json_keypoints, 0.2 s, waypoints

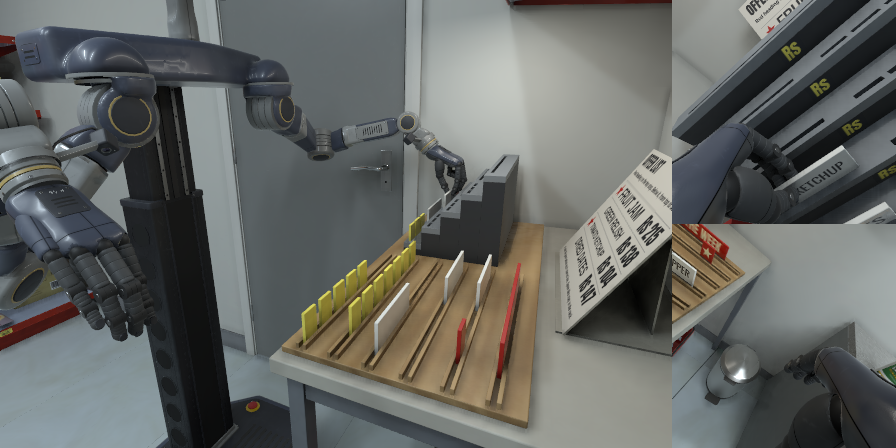R 320 -422 176, 0 0 -100, 100 0 0, 96, tips 15 -12 123, 21 106 124, 4 106 125, -13 107 122, -28 104 102. L 490 512 127, 11 1 -99, -99 -1 -11, 1, tips 15 -38 124, 24 -55 126, 7 -55 125, -10 -43 55, -22 -42 51. Base. Camera 729 -638 378, -46 84 -29, 88 47 -3
{"right": {"points": [320.3, -421.7, 296.1, 262.1, -421.7, 176.2, 378.1, -421.6, 176.0], "thumb": [15.0, -12.0, 123.1], "index": [21.1, 105.7, 124.2], "middle": [4.0, 106.3, 125.3], "ring": [-12.5, 106.7, 121.6], "little": [-28.1, 104.4, 102.2]}, "left": {"points": [476.4, 511.0, 246.7, 479.0, 512.0, 126.3, 500.2, 512.2, 128.6], "thumb": [14.9, -38.3, 124.4], "index": [23.7, -54.5, 125.7], "middle": [6.5, -54.8, 125.2], "ring": [-10.4, -42.6, 55.5], "little": [-22.1, -42.2, 50.7]}, "base": [0.0, 0.0, 0.000]}

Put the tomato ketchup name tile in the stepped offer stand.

{"right": {"points": [320.5, -421.7, 296.0, 262.2, -421.7, 176.1, 378.2, -421.7, 175.9]}, "left": {"points": [476.1, 511.1, 246.0, 479.4, 512.3, 125.6, 499.2, 512.5, 127.9], "thumb": [15.9, -41.3, 123.4], "index": [23.7, -52.5, 125.2], "middle": [6.5, -52.8, 124.2], "ring": [-10.6, -42.8, 55.2], "little": [-21.7, -42.2, 50.7]}}
